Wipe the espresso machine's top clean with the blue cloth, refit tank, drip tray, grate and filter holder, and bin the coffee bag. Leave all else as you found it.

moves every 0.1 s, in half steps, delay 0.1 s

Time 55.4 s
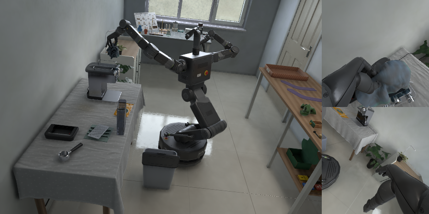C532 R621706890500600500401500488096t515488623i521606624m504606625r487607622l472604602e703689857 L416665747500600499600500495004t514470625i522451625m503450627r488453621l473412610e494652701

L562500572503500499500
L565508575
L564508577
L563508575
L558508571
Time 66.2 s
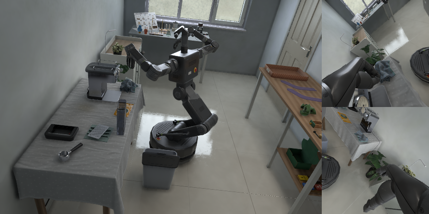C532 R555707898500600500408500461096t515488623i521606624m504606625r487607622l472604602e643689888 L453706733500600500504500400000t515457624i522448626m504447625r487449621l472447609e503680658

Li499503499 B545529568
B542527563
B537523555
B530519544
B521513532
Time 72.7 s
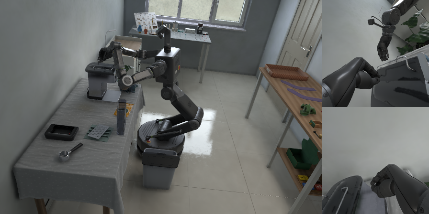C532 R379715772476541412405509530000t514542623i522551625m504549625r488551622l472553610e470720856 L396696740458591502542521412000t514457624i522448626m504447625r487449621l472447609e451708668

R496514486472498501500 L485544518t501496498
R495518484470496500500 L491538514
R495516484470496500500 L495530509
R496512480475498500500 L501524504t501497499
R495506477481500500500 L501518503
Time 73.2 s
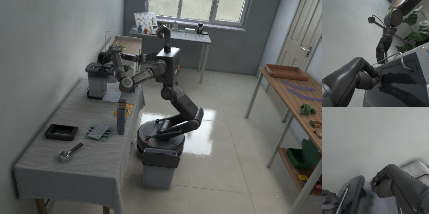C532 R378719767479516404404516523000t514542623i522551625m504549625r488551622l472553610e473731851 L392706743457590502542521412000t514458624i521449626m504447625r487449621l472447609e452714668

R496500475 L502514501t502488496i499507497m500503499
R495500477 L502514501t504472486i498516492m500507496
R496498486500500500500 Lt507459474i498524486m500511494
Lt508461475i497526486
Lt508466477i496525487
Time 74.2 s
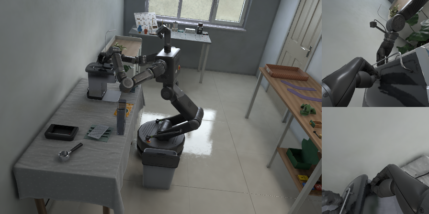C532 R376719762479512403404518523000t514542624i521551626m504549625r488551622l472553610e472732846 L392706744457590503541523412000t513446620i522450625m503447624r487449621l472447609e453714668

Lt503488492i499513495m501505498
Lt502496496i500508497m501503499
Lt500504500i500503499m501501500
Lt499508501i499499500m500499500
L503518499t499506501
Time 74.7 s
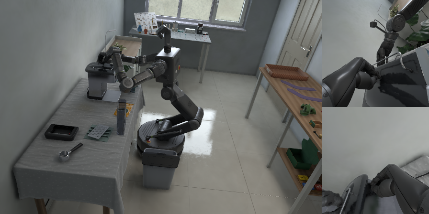C532 R377719762479512403404517523000t514542624i521551626m504549625r488551622l472553610e472732846 L392706744457590503541523412000t514450620i523451625m504448625r487449621l472447609e453714668

R500498500 L502522501t499505501m500498501
L502524501t499505501
Li501499501
L501526498t498505501i501498501
Ri500498499 Lt498505501
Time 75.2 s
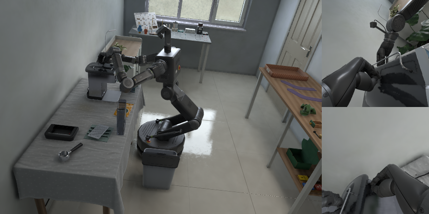C532 R377719762479512403404517523000t514542624i521551626m504549625r488551622l472553610e472732846 L392706744456590503541524412000t514452619i523451625m504449624r487449621l472447609e453714667

L502526501
R499498502 Li502498501
hold
R500494500 Lt498505501m499497502
R500490494498498499500 Lt498504501
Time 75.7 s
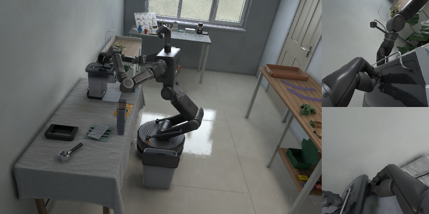C532 R376719762479512403404517523000t514542624i522551626m504549625r488551622l472553610e472732846 L392706743456590503542524412000t512454619i524451625m503446626r487449621l472447609e453714667

R501484492
R500478494t502510496i499493498m501497499 Lt500493497i501501499m501503498
R500474494t504525487i498484493m501493496 Lt503477488i500510496m501507496
R502474494t507537475i497476487m501489493e494482500 Lt506465477i499517491m501511493
R503468497t507537476m501489493 L504526499t504475485i496511495m501510495
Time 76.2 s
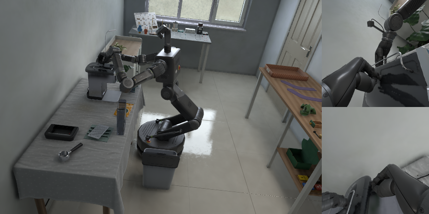C532 R376715761480512403404519522000t513546622i518552626m505550625r488551622l472553610e471729846 L392706744457590504541523412000t512447616i522458623m502444626r487449621l472447609e453714668

R501464498t508535477i501475486 Lt502488494i501503499m502509496
R497472497 L498522495t502500501i506498501m503507497
R490476499i498477487e489474501 L496524499t501507505i506496502m503506497
R485474499t509532479e486462504 Lt499514507i503491503m502503499
R484472499e485454501 Lt498513506
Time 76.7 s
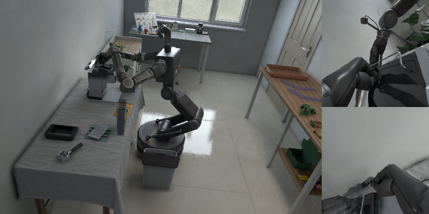C532 R374707760480512403404518522000t512549620i521549625m502549624r488551622l472553610e468722846 L392706743456590503541523412000t511446617i523458623m502443627r487449621l472447609e453714667

R480474495e486452497 Li504490503m501504498
R477474494t507525485i498482492m503492496e486450491
R472480497t505518490i499486494m503494497e486454487
R471482498t503510494i500490496m502496498e487456483
R468486500t502502498i502494498m500498499e489462477
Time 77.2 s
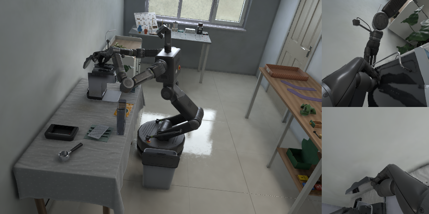C532 R368701758480512403404518522000t512548621i519552626m504550625r488551622l472553610e464710843 L392706743456590503541523412000t510454620i522458623m503445626r487449621l472447609e453714667

R468486502t501494501i504498500m499500501e491466470 Li504490503
R476490513t500494501e494474485
R493490527e501480515 Lt500503502
R506496538m500501500e505484540 Lm501502499
R514496541t500499500e508486549
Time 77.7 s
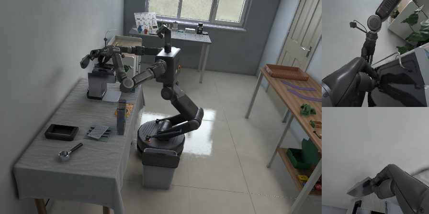C532 R364699763480512403404518522000t513543621i523551626m503550626r488551622l472553610e464703844 L392706743457590503541523412000t509455621i522458623m503445626r487449621l472447609e453714667

R514498528e507494536 Li504490503
R508498513
Rm501499500 Lt500502501
hold
Rm501499499
Rt501501501m500499499
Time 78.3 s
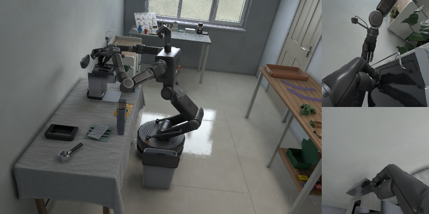C532 R366699767480512403404518522000t513542621i523550626m504550626r488551622l472553610e465703849 L392706743457590503541523412000t509455621i522458622m504445626r487449621l472447609e453714667

R499500502i499499500
R497500501 Li503490504
hold
R499500502 Li503490503
Lt500501501
hold
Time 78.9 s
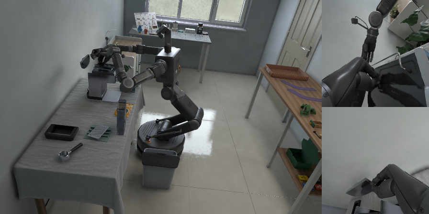C532 R366699766480512403404518522000t513543622i522550626m504550626r488551622l472553610e465703848 L393706743457590503541523412000t509455621i522458623m504445626r487449621l472447609e453714667

R504498508 L499524502t500502501i503489504m500501499r500499501l500499501
R521494526 L499514502t500518504i505477506m499487502r499485504l497488502
R539490545502500501500 L499504504t500542504i505452506m500470503r499465504l496466501
R558490564506498500500 L498504506t499552500i506439502m500458501r499454500l500456494
R573488576511494499500 L499506502498500499500t500550497i500455497m501463497r501466498
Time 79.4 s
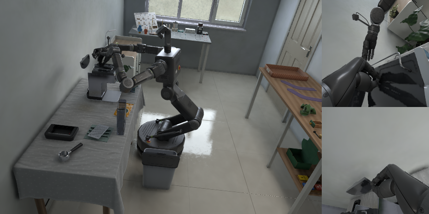C532 R371698773480513403404517522000t513543622i522550626m504550626r488551622l472553610e469701861 L392706744457590503541522411027t508468625i526427630m503424629r486426626l468423612e452713668

R582494577517488500500e552488596 Lt503557492i499471494r500472497
R581498572523482501500e552490583 Lt507560487i500470491m501486496r501479496l502493496
R580502574527480501500e556494576 Lt510565484i498467489m501484497r501490497
R580502574529478502500e557496568 Lt515562481i498464487m501486497r501496499l501496498
R577504571529478502500 Lt525552480i497462485m502487497
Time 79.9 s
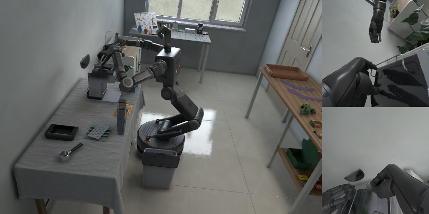C532 R392698793491531405402513514000t513542622i522550626m504550626r488551622l472553610e483698884 L393704742457590500542520411096t503514621i521407628m503396625r488393621l472397603e452713668

R578502573529478502500 Lt520517489i498471486m502493499r500501500l500500501
R580502576529478502500 Lt514507495i498474486m502497501l500501500
R579504578530478500500 Lt511503499i498473486m502497502
R578504575530478500500 Lt511499501m503498502l500499500
R578502575529476502500e555484536 Lt512495503i497472485m503499503
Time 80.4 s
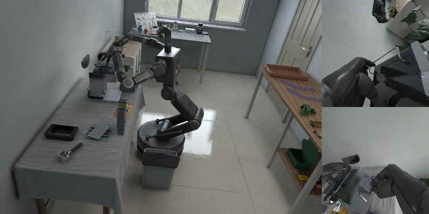C532 R414699813507555417401510499000t513542622i522550626m504550626r488551622l472553610e498697897 L393705742456590500541520411096t519532614i521398625m503390623r488393621l472396602e452713668

R578504573528476503500 Lt512493504m503500503
R578504575528478503500 Lt510489506m503501504
R578506575526480505500 Lt508486507i498472485m502503503
R576504575525480507500 Lt508484507i500476486m500505502
R577506573527478507500 Lt507481508i501477487m499506502
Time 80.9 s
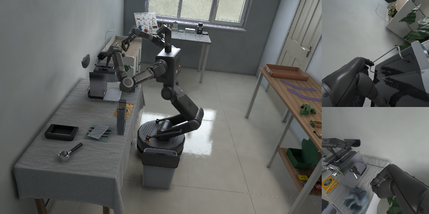C532 R434701831517573434402509485000t513542622i522550626m504550626r488551622l472553610e512695904 L394704742457590499541519411096t521528616i517392623m506387625r488393621l472396602e452712668

R577506573526478509500e573490521 Lt506478509i501478487m499508502
R578504573526478511500e582492520 Lt505475509i502479487m499509501
R580504576523478512500 L491512514t504472509i503481489m499510501
R576508575523480514500 L491492514t503471509i503497500m500509501
R577506573525480515500 L492464512t503470509i503513509
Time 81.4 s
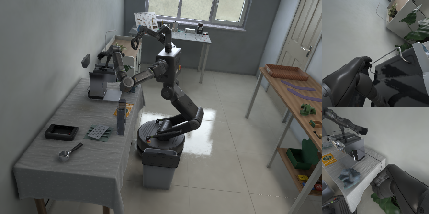C532 R457703853518589458406503467000t513542622i522550626m504550626r488551622l472553610e537694911 L393704742458591500542519411096t518524618i519373612m504394626r488393621l472396602e451712669

R581506572525478515500 L494438511t503474507i502516510m501500500
R584504569525478515500 L499424504t498494502i501514507m500496499
R587502568525480515500 L504430499t495510498
R585502565525480515500 L503448497t495514497
R583506566525480513500e590504478 L501472498t496511497i500502501
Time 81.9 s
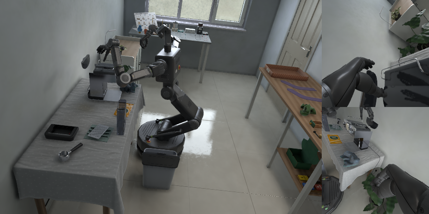C532 R478705873509598482413499451000t513542622i522550626m504550626r488551622l472553610e563694909 L392688744458591502541521411095t518504626i521393624m504395626r488393621l472396602e445705675

R579506565523482512500e585506474 Lt498506498m500499500
R564504554518484510500e568506475
R550502540514488509500e552502478 L501498498
R527502520
hold
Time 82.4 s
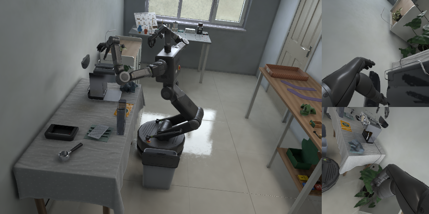C532 R495706888499600499421499439000t513542622i522550626m504550626r488551622l472553610e580695903 L392686744458591502541521411096t515512623i521394624m504394626r488393621l472396602e444704676

hold
hold
hold
hold
L499500496
hold
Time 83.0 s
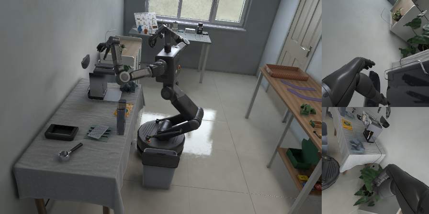C532 R495706888500600499421500439000t513542622i522550626m504550626r488551622l472553610e580695903 L392686744458591502541521411096t515512623i521394624m504394626r488393621l472396602e444704676

L499500497
L498500499
R501498498
hold
Lr500502501
